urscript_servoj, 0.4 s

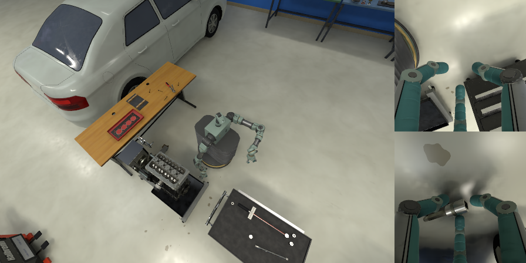R joints -7 34 -54 48 33 -26 59, 101 -412 20, 1 -9 -100, 95 -31 4, 39, tips 0 -29 146, 23 14 146, -24 13 146. L joints 96 13 -95 95 117 -102 -46, 517 0 626, 17 0 -99, 92 35 16, 44, tips 0 30 147, 26 -15 146, -26 -15 146. Torso joints 16. Base. Camera 621 -795 2515, -39 31 -87, 73 68 -9
servoj([-0.1206, 0.5870, -0.9349, 0.8348, 0.5816, -0.4520, 1.0216]) # right
rq_move(185) # right
set_thumb([0.000, -0.029, 0.146]) # right
set_index([0.023, 0.014, 0.146]) # right
set_middle([-0.024, 0.013, 0.146]) # right
servoj([1.6794, 0.2282, -1.6619, 1.6495, 2.0456, -1.7717, -0.8066]) # left
rq_move(175) # left
set_thumb([0.000, 0.030, 0.147]) # left
set_index([0.026, -0.015, 0.146]) # left
set_middle([-0.026, -0.015, 0.146]) # left
set_torso([0.016])
set_base([0.000, 0.000, 0.0000])

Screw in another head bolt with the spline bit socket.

servoj([-0.1873, 0.6547, -0.8733, 1.0195, 0.5420, -0.5644, 1.1106]) # right
rq_move(176) # right
set_thumb([0.000, -0.031, 0.147]) # right
set_index([0.026, 0.015, 0.146]) # right
set_middle([-0.026, 0.014, 0.146]) # right
set_base([0.000, 0.000, 0.0007])
